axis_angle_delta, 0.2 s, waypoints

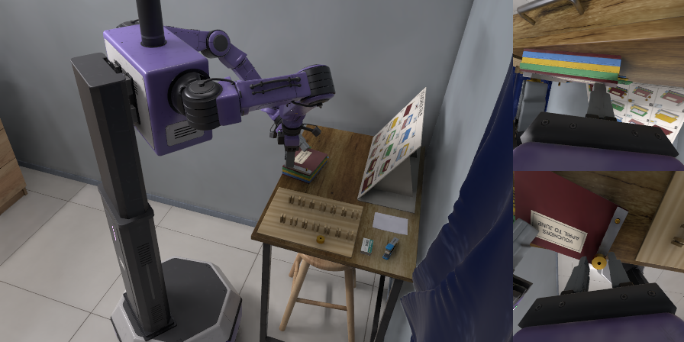R 468 -87 65, 0 0 -100, -51 -86 0, 36. L 578 -41 56, 17 -86 -49, 98 19 1, 0. Base. Camera -339 -1093 992, 44 66 -61, 84 -54 1

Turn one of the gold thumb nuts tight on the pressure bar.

right position: 0.1 0.0 -0.1; rotation: 0.00 0.01 1.00 37.5
left position: -0.1 0.0 -0.6; rotation: 0.87 0.50 -0.01 0.8
base: 0.0 0.0 0.0
